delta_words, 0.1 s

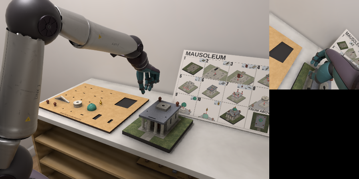R 47 352 821, 4 100 2, 55 -4 83, 23, tips 15 28 124, 24 66 125, 7 66 125, -10 40 66, -21 39 60. Base. Camera 486, 0 40 92, 100 0 0

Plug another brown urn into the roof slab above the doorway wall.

R left 74 down 9 away 13 tipaway 0 open 1t500500500i500500500m500500500r500500500l500500500 B500500500
